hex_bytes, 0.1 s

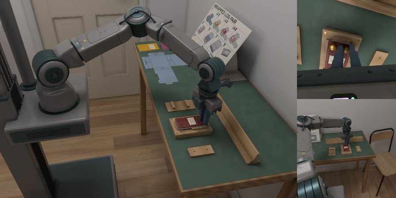R 213 663 734, 1 100 0, 49 -1 -87, 13. Base. Camera 715, 0 61 79, 100 0 0

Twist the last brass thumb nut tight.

80380480D80F804A96FF98018007FD
